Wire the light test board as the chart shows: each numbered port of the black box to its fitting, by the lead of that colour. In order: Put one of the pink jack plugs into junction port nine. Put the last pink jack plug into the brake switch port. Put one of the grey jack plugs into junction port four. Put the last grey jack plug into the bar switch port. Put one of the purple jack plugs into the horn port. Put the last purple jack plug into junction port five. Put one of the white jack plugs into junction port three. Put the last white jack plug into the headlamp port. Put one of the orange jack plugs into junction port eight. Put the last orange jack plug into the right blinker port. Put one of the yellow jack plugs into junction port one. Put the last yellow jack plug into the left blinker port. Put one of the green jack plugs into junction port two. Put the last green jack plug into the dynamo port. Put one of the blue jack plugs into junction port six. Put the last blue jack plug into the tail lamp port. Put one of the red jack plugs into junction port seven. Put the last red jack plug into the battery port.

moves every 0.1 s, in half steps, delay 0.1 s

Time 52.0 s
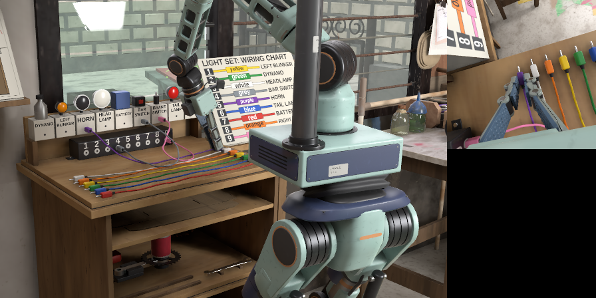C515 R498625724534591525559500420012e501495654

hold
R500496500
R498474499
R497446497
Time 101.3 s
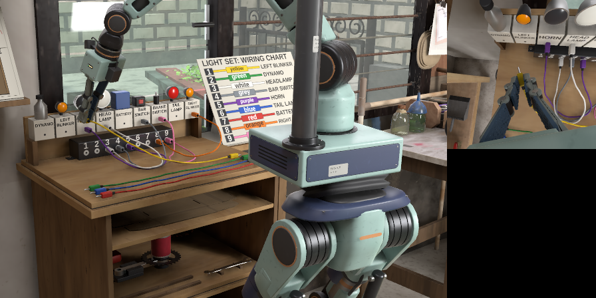C515 R412593674466591524557500582011e509482643

R488554540502538501500
R491576525502524501500
R493588513
R505582510
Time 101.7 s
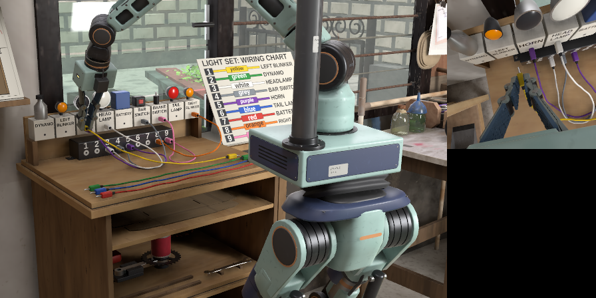C515 R410603683475591533579500561011e499491642

R518570515
R521554518
R512544515
R505532510
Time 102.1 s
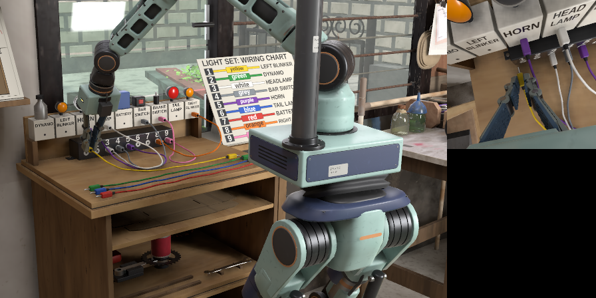C515 R412619686474591533579500561011e493498643

hold
hold
hold
hold
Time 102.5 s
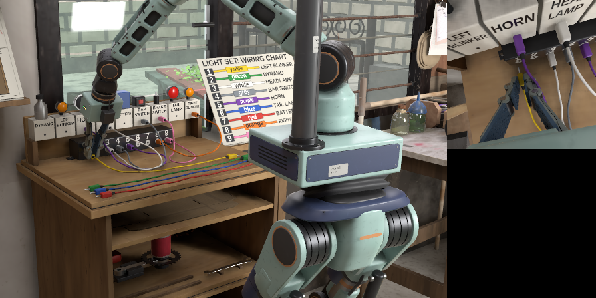C515 R413622687474591533579500561011e493499643

R499500504502502501500
R499500510
R498500512
R498498512
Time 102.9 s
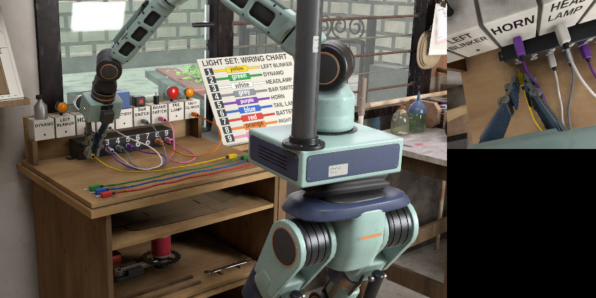C515 R412622688475590534580499560011e492499643

R495498509501500503500
R492500510
R492500512500500500500
R488498517
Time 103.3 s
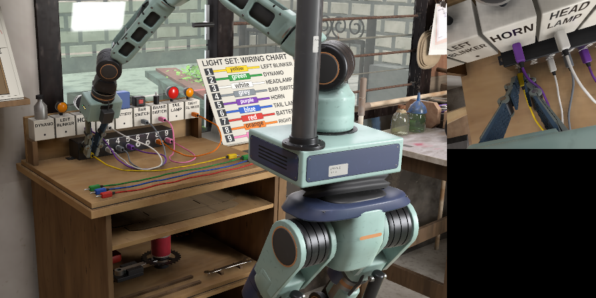C515 R412622690474590535580500560011e492500644

R485498518
R484498520
R484498520
R483498519
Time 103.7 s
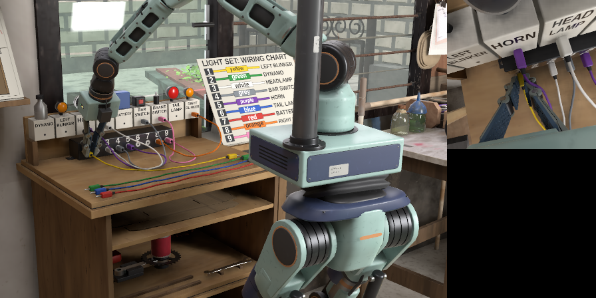C515 R410622692475591534580499560011e492502646

R485498518
R489498513
R493498508
R497498501
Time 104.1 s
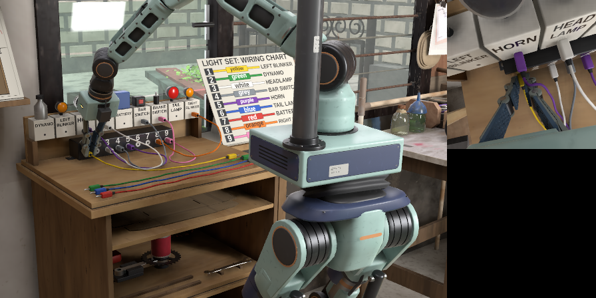C515 R410622693475591534580500560011e492503647

R501498498
R501498496
hold
hold
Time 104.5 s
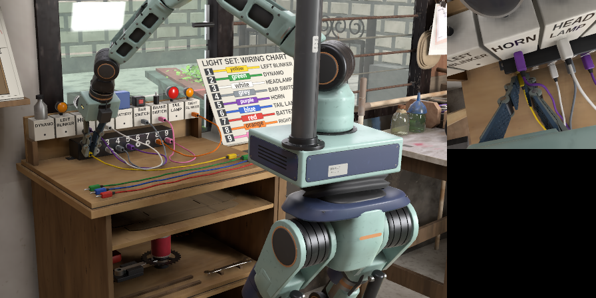C515 R410623692474590535580500560011e492502646

R501496496500500500510
R501496496500500500507
R501498498
hold
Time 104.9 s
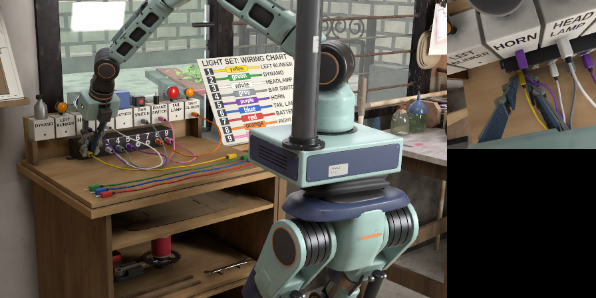C515 R410622692474590535580500560019e492501645

R503488497
R511462487
R518438479
R522424474
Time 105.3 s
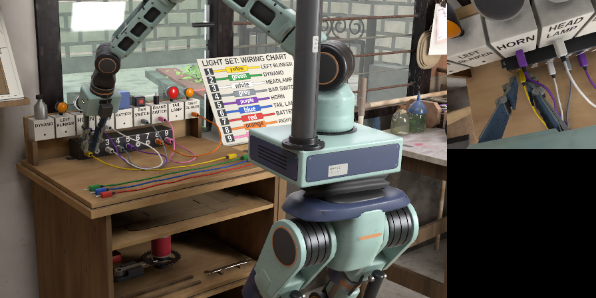C515 R411617690474590535580500560019e493498644

R529420472498504499500
R539420473498514499500e548444479
R549440488501528498500
R558470504499544497500
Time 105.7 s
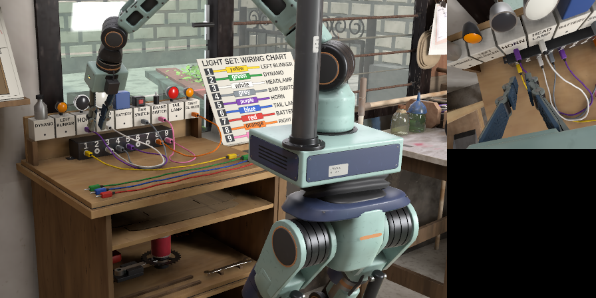C515 R418600685475590536584501554019e503486640

R563492514498554499500
R563502520498556499500
R563502520501556498500
R563504520499556497500
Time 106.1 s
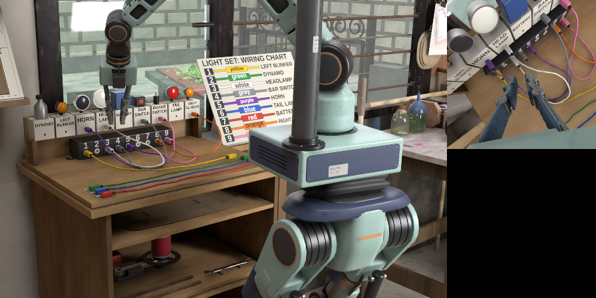C515 R432598688491590542598501518019e505482634

R563504520499558497500
R563502520501556498500
R562504518500556500500
R562504518498556499500
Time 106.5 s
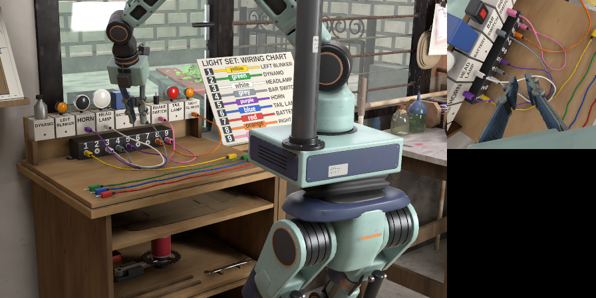C515 R446598692510590542597501476019e504483632

R562504522498556499500
R563504520499556497500
R564502518499556497500
R562502518500556500500
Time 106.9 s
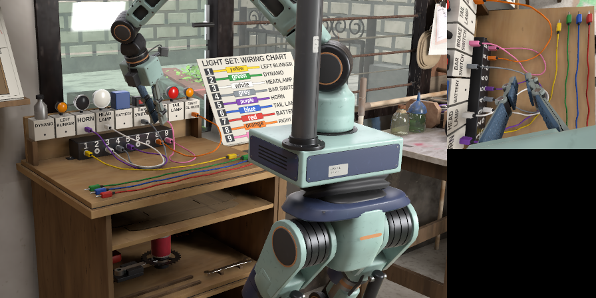C515 R461599697528591532575500434019e503485635

R563502520500556500500
R564504518498556499500
R561504519498556499500
R559502519500556500500
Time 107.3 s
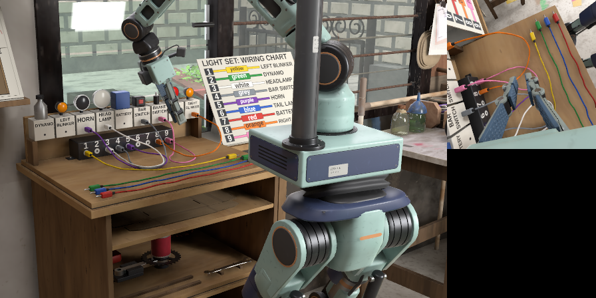C515 R475599701538591517540500409019e503486640

R564506518500556500500
R568514518498556499500
R569530516498552499500e509510541
R566552511500542500500
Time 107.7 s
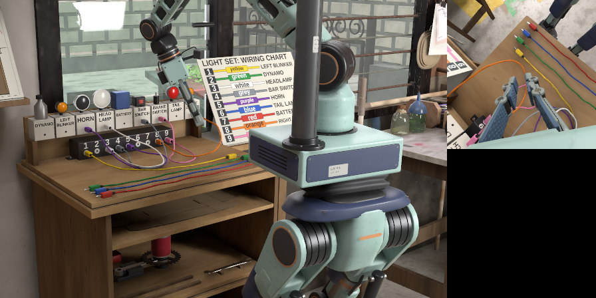C515 R487602704542591502504500400019e504488645

R557562505500528500500
R540558501
R522538499500502500500
hold
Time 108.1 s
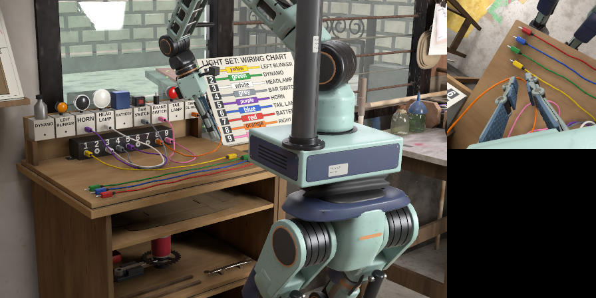C515 R498614705542591494487499401019e504491652

R500502500
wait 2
R500500500
hold
R503496497500490500500
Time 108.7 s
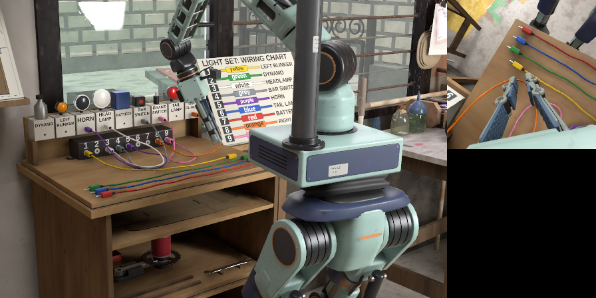C515 R499615705542591494487500401019e503492653

R506494496502478501500
R507492492502470501500
R509492493501468498500
R509494493501466498500
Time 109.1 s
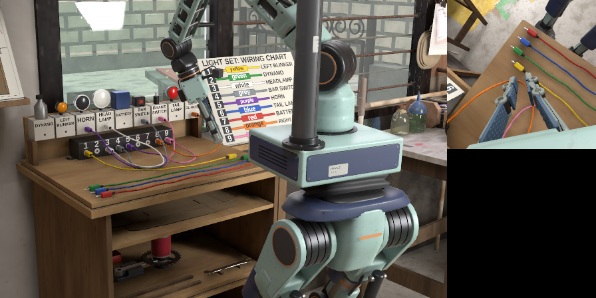C515 R500613704542591501501500400019e505489649

R510498491500464500500
R510500491500464500500
R509502493500466500500
R509506493502466501500
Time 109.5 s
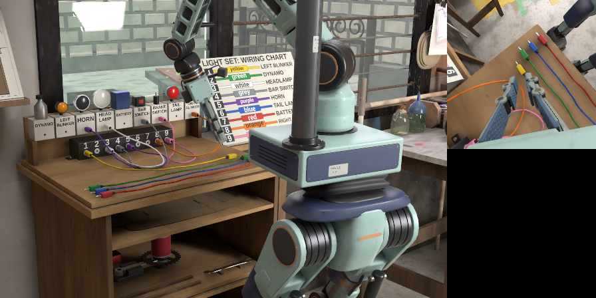C515 R502613702540591513531500405019e508483644

R510508491502466501500
R509508493501470498500
R506508494501476498500
R503506497500486500500
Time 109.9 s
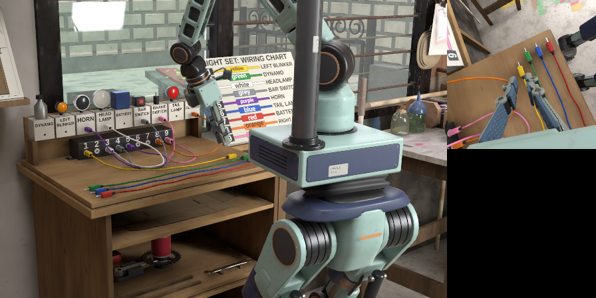C515 R504614700536591522551501414019e509481641

hold
R500500500
R500500500500500500500
R502502501
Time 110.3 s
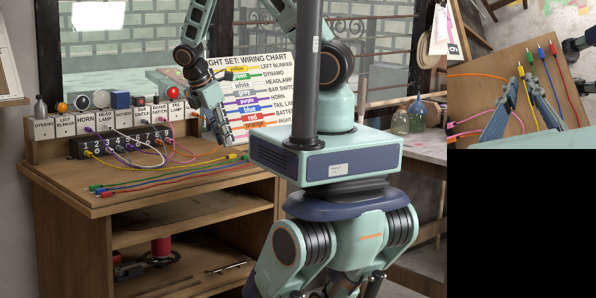C515 R504615700535591524556501417019e509480640

R507514505500498500500
R512526508
R513532511
R513532511498500499500
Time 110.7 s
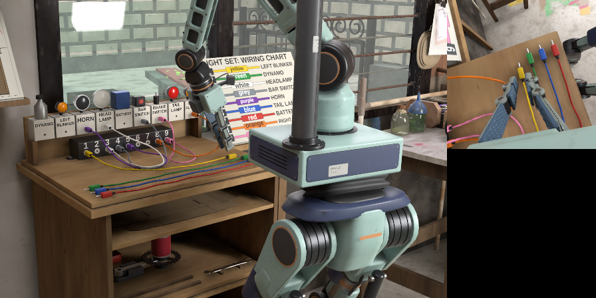C515 R506619701535591524557501418019e508482641

R512530508
R511524506500500500481
R506514502
R502504501
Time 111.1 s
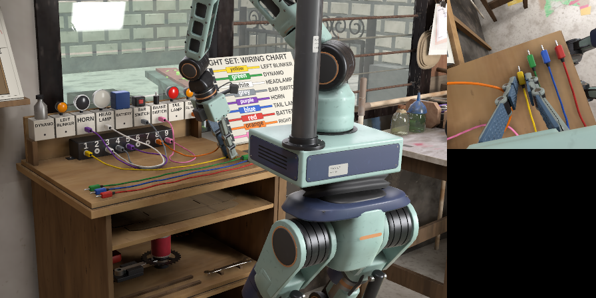C515 R508625703535591524557500418012e505486644

hold
hold
hold
R500496500
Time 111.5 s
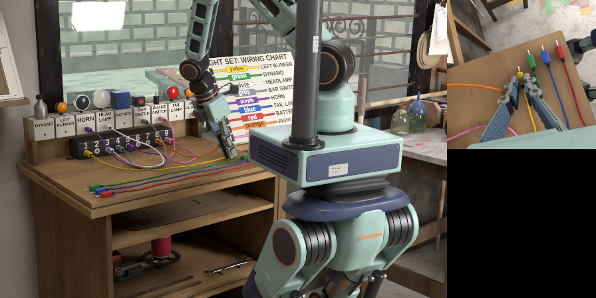C515 R508625703535591524557500418011e505486644

R498474499
R494446498500498500500
R489422494
R482412491500494500500e556452473
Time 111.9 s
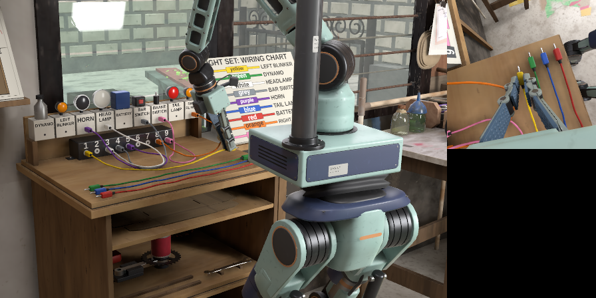C515 R507614702534591524558500418011e511480641

R457418485501482498500
R429430479501468498500
R404456472501456498500
R390480470500450500500
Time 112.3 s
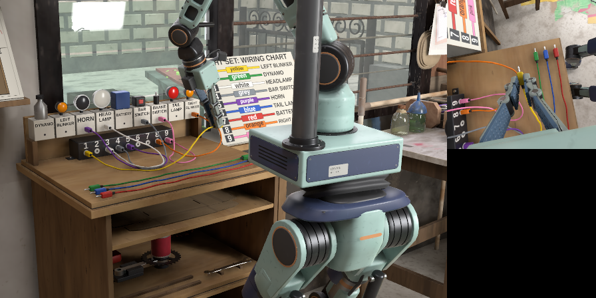C515 R496600699530591530571500429011e518474635

R384494468500446500500
R382496467500444500500
R384494468500446500500
R384494468499446502500
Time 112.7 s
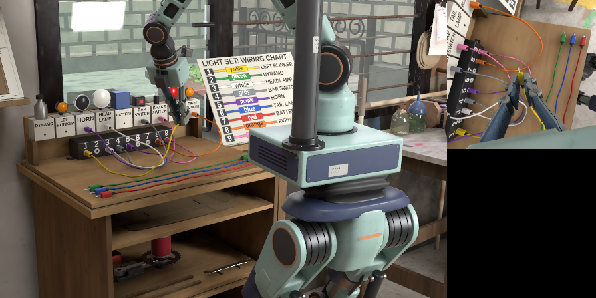C515 R471598692516590539593499463011e515474631

R384496468499446502500
R384496468499446502500
R382494467499444502500
R384494468499444502500
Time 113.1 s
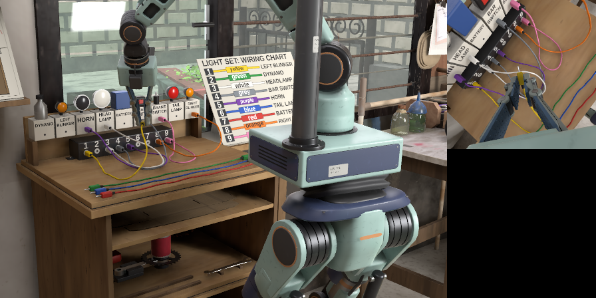C515 R445598685499591542600499503011e510478630

R384494468501446503500
R384496470501446503500
R388500475499448502500
R393508486499452502500
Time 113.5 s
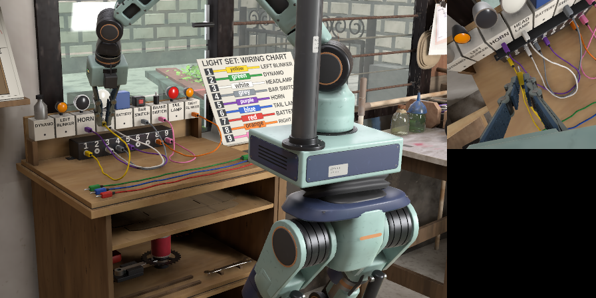C515 R420597678483591538590499543011e504483632

R413526507499468502500
R436540526499482502500
R459542532
R475534529
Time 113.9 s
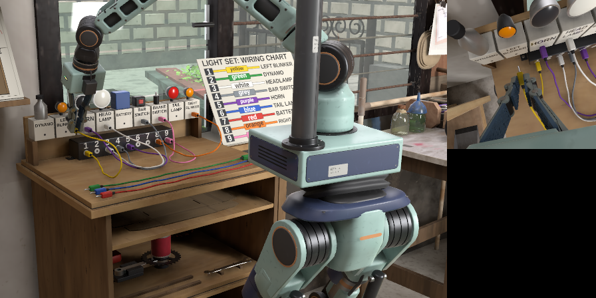C515 R403603680476591533579499561011e495494639

R488520517501500503500
R497506508
hold
R502500501
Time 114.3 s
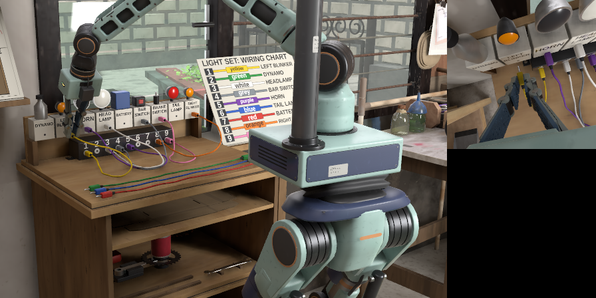C515 R400606683474591534579500561011e492498642

hold
hold
R499500510
R494500517500498500500
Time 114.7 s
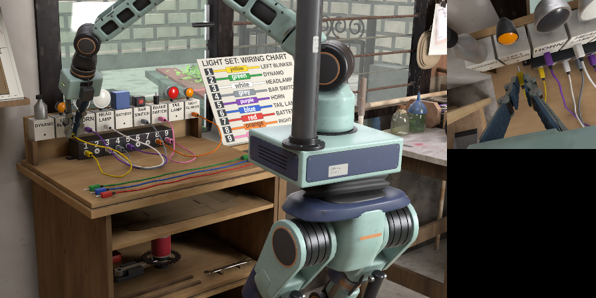C515 R400607683474591534579500561011e492498641

R491500518
R491498514
R490498511
R488500517
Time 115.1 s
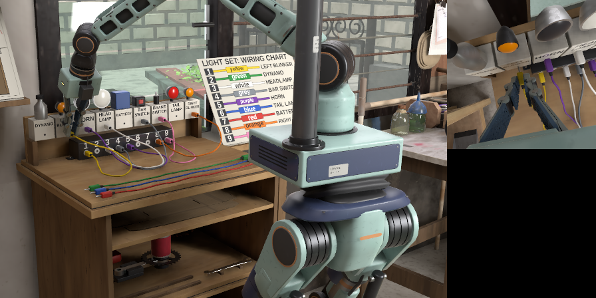C515 R399606686474591533579500562011e492500644

R486502521
R486502521
R484502522
R484502522
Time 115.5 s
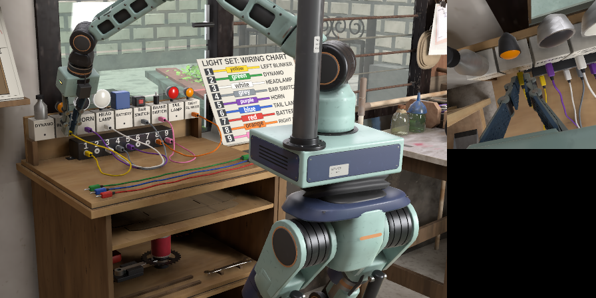C515 R397606688475591533579500562011e491503645

hold
hold
R494502511
R499502504e506492502
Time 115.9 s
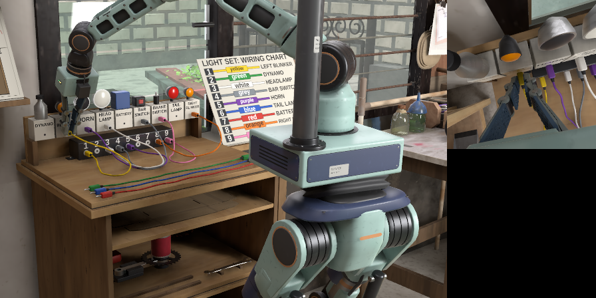C515 R397606689475591532579500562011e490504646

R502502501
R502502501
R502502501
hold
hold
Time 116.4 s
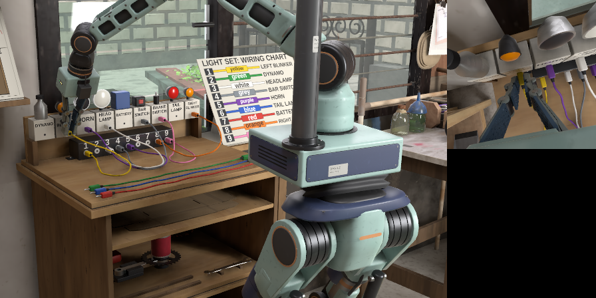C515 R397606689474591533579500562011e491502646

R502502501500500500510
R502502501500500500507
hold
hold
R505490491
